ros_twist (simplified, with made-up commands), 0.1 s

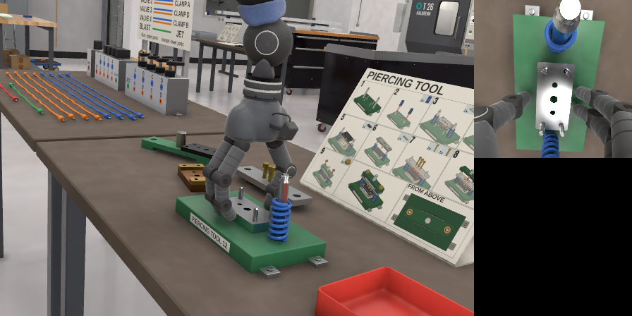R 802 -261 55, -1 0 -100, -99 -15 1, 68, tips 0 -46 176, 15 45 178, -15 45 178. Base. Camera 427 -1002 360, 41 87 -27, 91 -40 10

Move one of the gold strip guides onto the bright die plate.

twist: {linear: {x: 0.005, y: 0.038, z: 0.191}, angular: {x: -0.07, y: 0.03, z: -0.18}}
gripper: {position: 0.069}
thumb: {thumb_x: 0.000, thumb_y: 0.000, thumb_z: 0.000}
index: {index_x: 0.000, index_y: 0.000, index_z: 0.000}
middle: {middle_x: 0.000, middle_y: 0.000, middle_z: 0.000}
cmd_vel: {linear: {x: 0.000, y: 0.000}, angular: {z: 0.00}}
